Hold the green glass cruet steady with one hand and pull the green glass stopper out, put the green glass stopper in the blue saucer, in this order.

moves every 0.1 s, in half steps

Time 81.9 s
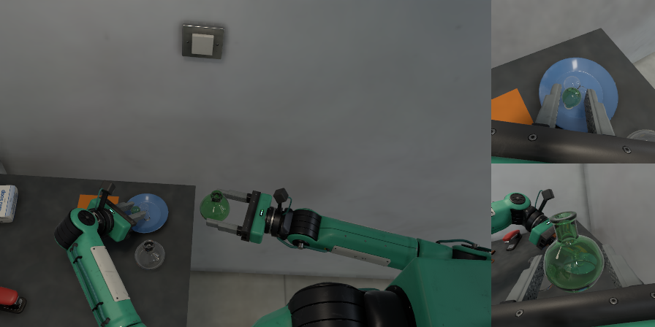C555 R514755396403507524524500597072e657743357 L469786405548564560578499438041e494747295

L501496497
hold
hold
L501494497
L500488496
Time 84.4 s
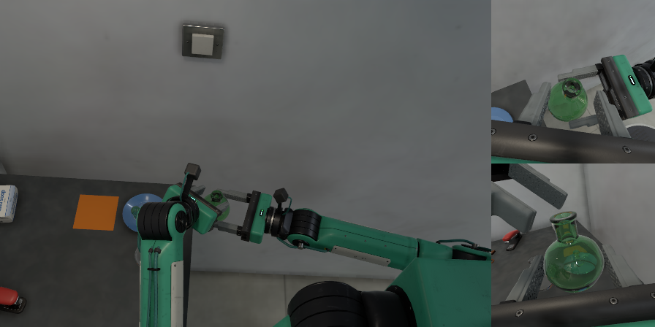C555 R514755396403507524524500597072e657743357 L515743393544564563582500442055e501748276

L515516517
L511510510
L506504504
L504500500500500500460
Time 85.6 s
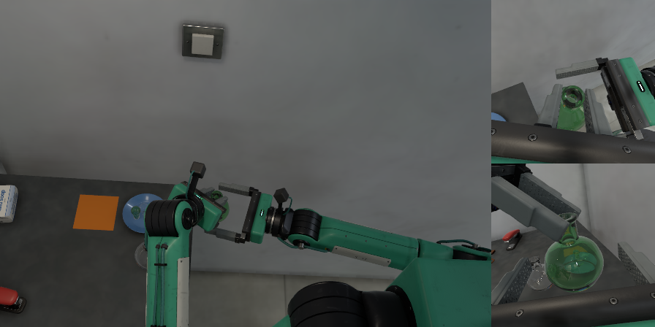C555 R515755396403507524524500597110e658744357 L516746396544564563582500443027e502750278

R531496490 L487496502
R554494483e549524481 L476496500500496500500
R574494478e569532472 L458496500501494502500
R581490475e575526476 L437498499501492502500
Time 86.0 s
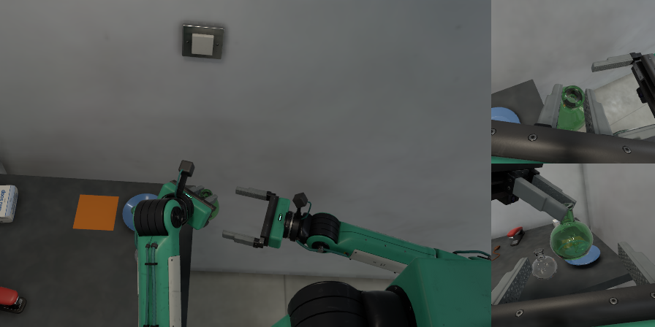C555 R527754393403508525525500597110e668749353 L509746396542564564584501445027e501749278

R570492480e565516483 L417500497500490500500
R550494485e546508489 L404502494500490500500
R525496492e523502498 L396506492498490501500
Re506498504 L396508490499488503500
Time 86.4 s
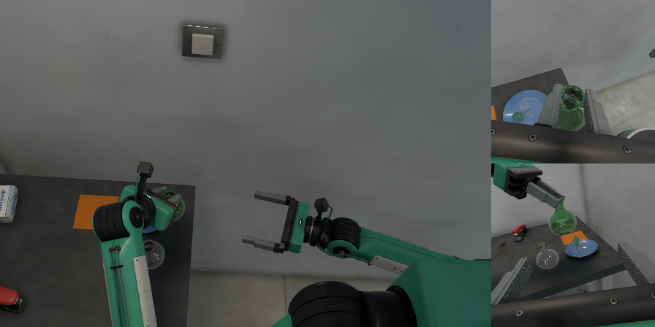C555 R536753391403507525525500597110e679751349 L487748395537565567588500452027e497746277

L397508489501488502500
L399510488501488502500
L401516487500488500500
R503498496 L404522488500488500500
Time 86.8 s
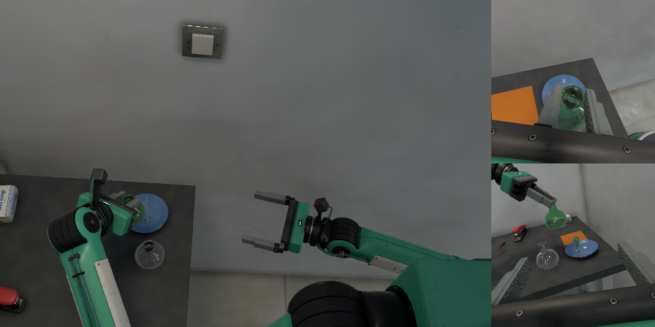C555 R536753391403507525525500597110e679751350 L465752392531564570591500459027e493743277

L404528488501488502500
L408536488499488503500
L422546489500488500500
L438552490501488502500
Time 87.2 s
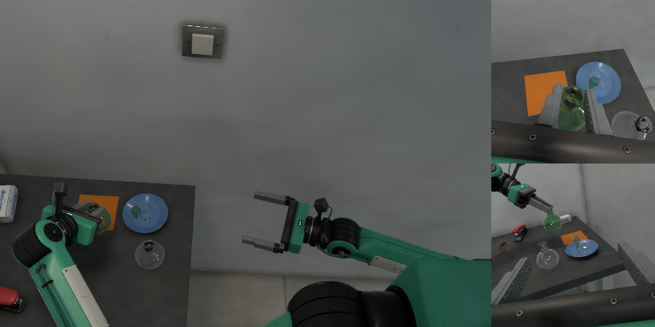C555 R536753391403507525525500597110e679751350 L446761390525564572594500467027e491742280

L459554493501490502500
L476552496500492500500
L489548496500494500500
L496540497501494502500
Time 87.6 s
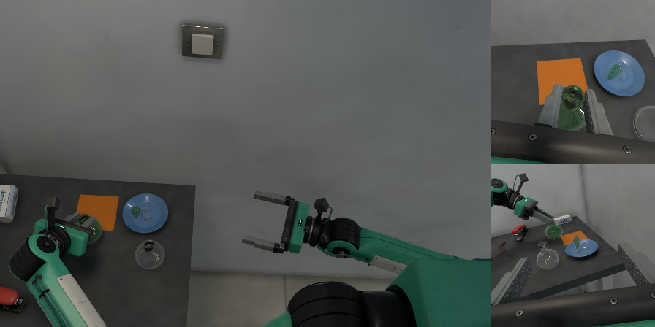C555 R536753391403507525525500597110e679751350 L441773389521564574596500472027e493744281

L499528498
L500518500500498500500
L502512499
L503508496
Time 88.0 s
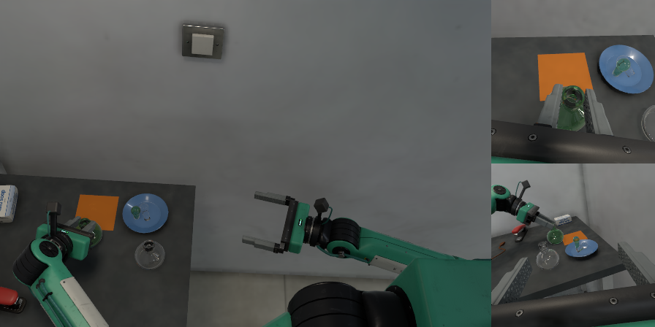C555 R536753391403507525525500597110e679751350 L441777389520564574596500474027e495746282

hold
hold
L502500499
hold
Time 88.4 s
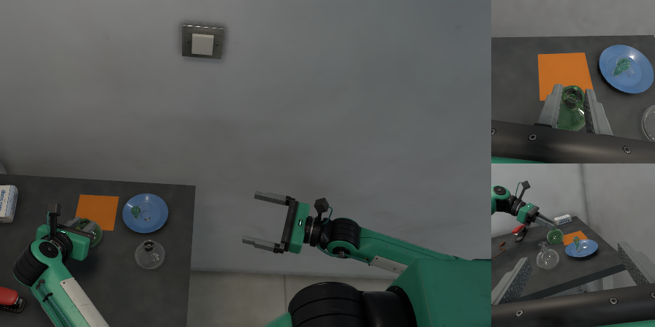C555 R536753390403507525525500597110e679751350 L441777389520564574596500474027e495746282

hold
hold
hold
R504496498
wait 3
L503500496501500502528
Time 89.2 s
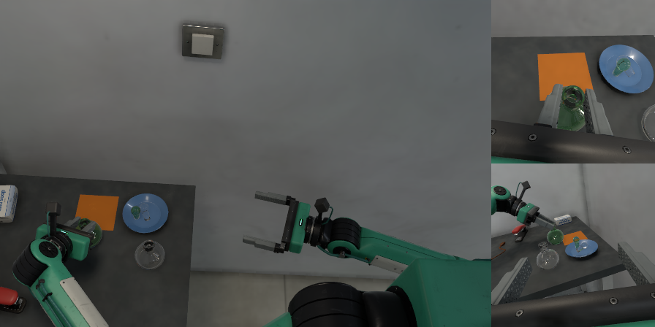C555 R536753391403507525525500597110e679751350 L441777389520564574596500474027e495746282

L503498496
hold
L501492497
L500488491
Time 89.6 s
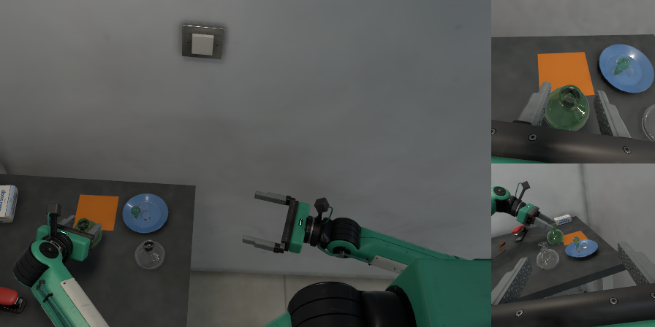C555 R536753391403507525525500597110e679751350 L441777389520564574596500474055e495746282

L499480485
L496472478
L494464469
L494454463
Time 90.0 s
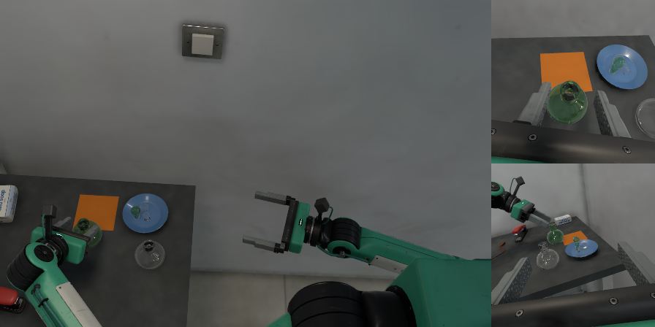C555 R536753391403507525525500597110e679751350 L440772384520564574597501474055e494745278

L491448458
L490444456
L492446455
L494456463
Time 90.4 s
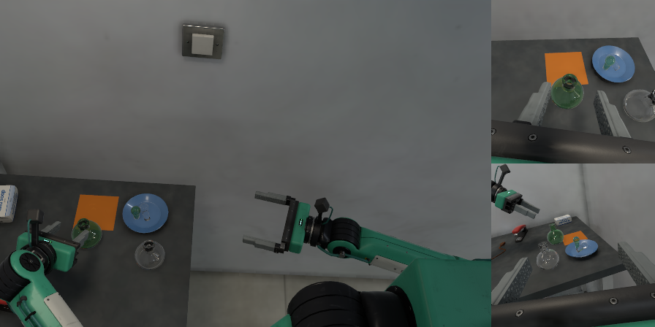C555 R536753391403507525525500597110e679751350 L437761375519564574597501474055e493742272

L495468476499500498500
L498482487
hold
hold
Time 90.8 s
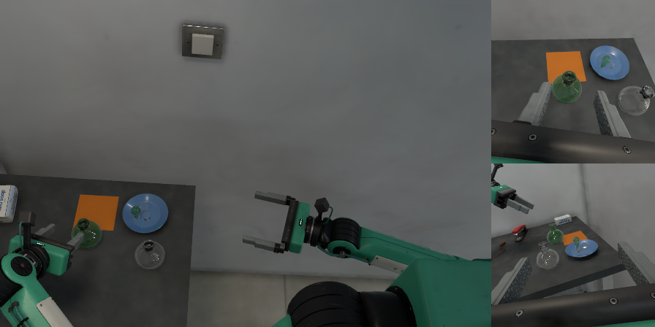C555 R536753391403507525525500597110e679751350 L437756372520564574597500474055e492740270

hold
hold
hold
hold
